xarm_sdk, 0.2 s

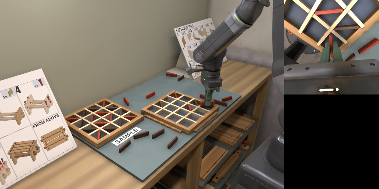R 426 -59 56, 0 1 -100, 78 -63 -1, 7. Base. Camera -85 767 575, 66 -59 -46, -67 -74 -1
arm.set_servo_cartesian([425.9, -59.3, 55.7, -179.6, -0.2, 51.3])
arm.set_gripper_position(53)
base.move(0.0, 0.0, 0.0)

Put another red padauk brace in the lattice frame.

arm.set_servo_cartesian([426.2, -59.7, 54.0, -179.6, -0.2, 51.2])
arm.set_gripper_position(0)
